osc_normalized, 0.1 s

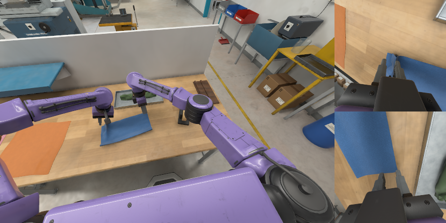R 553 60 51, -16 -2 -99, 97 16 -16, 30. L 503 299 53, -6 40 -92, 14 -91 -40, 22. Base. Head -10 55. Camera 121 -12 623, 56 -10 -82, -17 -98 0

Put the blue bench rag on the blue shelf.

[0.000, 0.002, 0.003, 0.000, 0.000, 0.000, 0.36, 0.000, 0.000, 0.000, 0.000, 0.000, 0.000, 0.53, 0.000, 0.000, 0.000, 0.000, 0.000]
